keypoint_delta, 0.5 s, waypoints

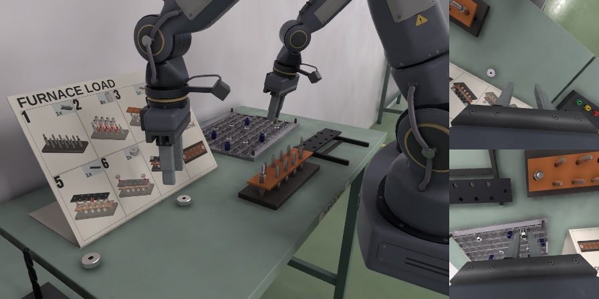R 137 296 949, -18 98 12, -58 0 -81, 16. L -92 271 549, 0 100 0, -13 0 -99, 44. Base. Camera 418, 0 39 92, 100 1 0

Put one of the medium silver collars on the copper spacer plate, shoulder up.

R549500373492501485511501511 L500500500 B500500500
